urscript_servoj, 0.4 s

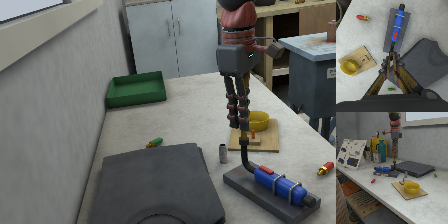R joints 6 31 24 77 0 48 62, 688 -72 945, -1 0 -100, 92 38 -1, 7. Torso joints 250. Camera 1091 444 1264, -37 -84 -40, -89 45 -12
servoj([0.1086, 0.5364, 0.4129, 1.3478, -0.0048, 0.8440, 1.0754])
rq_move(242)
set_torso([0.250])

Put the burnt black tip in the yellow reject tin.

servoj([0.1018, 0.5397, 0.4129, 1.3378, -0.0044, 0.8431, 0.1201])
rq_move(255)
